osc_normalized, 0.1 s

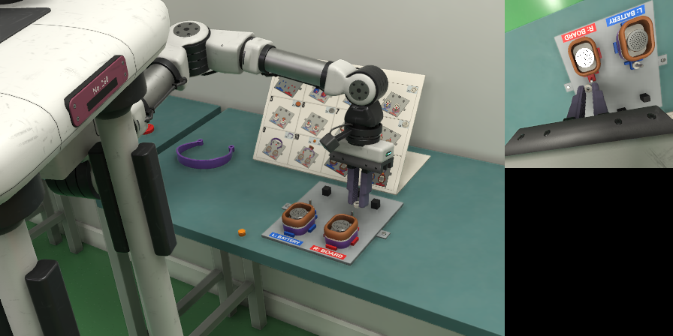R 499 -405 803, -16 7 -98, 40 92 0, 14. Base. Camera -642 -601 1546, 82 29 -49, 27 -96 -10

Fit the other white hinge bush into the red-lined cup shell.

[-0.007, 0.014, -0.010, -0.002, 0.002, 0.019, 0.80, 0.000, 0.000, 0.000]
